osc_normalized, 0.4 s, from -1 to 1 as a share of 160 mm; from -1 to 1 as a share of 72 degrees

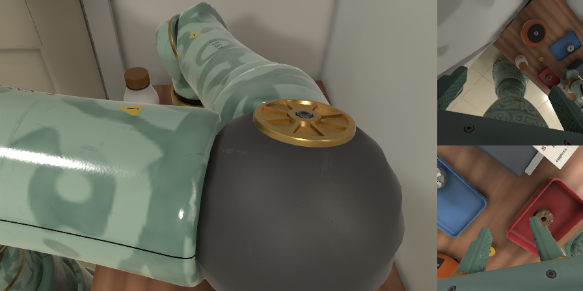R 385 -210 922, 0 -1 -100, -95 -31 0, 51. L 484 134 1421, 7 0 -100, 0 -100 0, 110. Camera 205 -538 1339, 38 61 -69, 84 -54 -1

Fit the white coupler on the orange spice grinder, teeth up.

[0.555, -0.173, -0.067, -0.002, 0.000, -0.503, 0.07, 0.000, 0.000, 0.000, 0.000, 0.000, 0.000, -1.00]
